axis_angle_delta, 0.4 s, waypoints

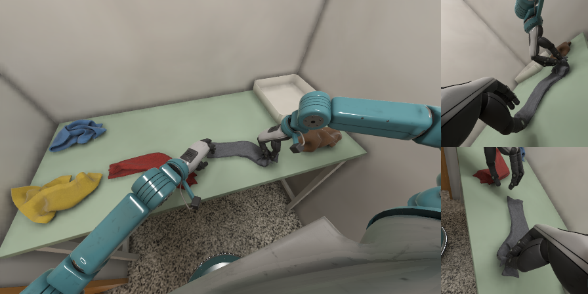R 386 -306 848, -23 -12 -96, 85 46 -26, 0, tips 14 38 125, 20 50 126, 4 49 125. L 451 -102 865, 32 -38 -86, -56 66 -50, 30, tips 15 -24 124, 21 -69 125, 4 -69 125. Base. Head -22 52. Camera 157 -28 1306, 57 -23 -79, -38 -93 0

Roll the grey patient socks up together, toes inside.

right position: 3.0 1.6 -1.3; rotation: -0.56 0.83 0.04 1.1; thumb: 0.3 2.4 -1.0; index: 0.0 -1.5 -0.6; middle: 0.0 -0.5 -0.3
left position: 0.0 0.0 0.0; gripper: 3.0; thumb: 0.0 0.0 0.0; index: 0.0 -0.1 0.0; middle: 0.0 0.0 0.0
base: 0.0 0.0 0.0
head: 0.2 0.0
